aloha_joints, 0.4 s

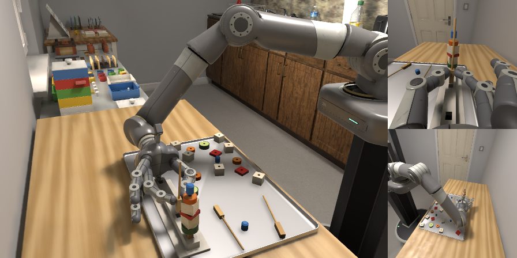R joints 18 73 13 69 23 107 -85, 655 153 81, -18 97 -16, 98 18 -1, 6, tips 0 -17 175, 30 95 176, 0 13 177, -30 95 176. Torso joints 746. Base. Camera 754 709 519, -22 -87 -44, -97 24 1
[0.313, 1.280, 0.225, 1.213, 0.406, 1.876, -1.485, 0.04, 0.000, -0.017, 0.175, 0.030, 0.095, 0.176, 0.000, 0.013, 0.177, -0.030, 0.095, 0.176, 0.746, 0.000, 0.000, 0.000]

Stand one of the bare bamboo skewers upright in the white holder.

[0.313, 1.307, 0.225, 1.193, 0.403, 1.872, -1.489, 0.00, 0.000, -0.007, 0.171, 0.030, 0.095, 0.176, 0.000, -0.003, 0.171, -0.030, 0.095, 0.176, 0.746, 0.000, 0.000, 0.000]
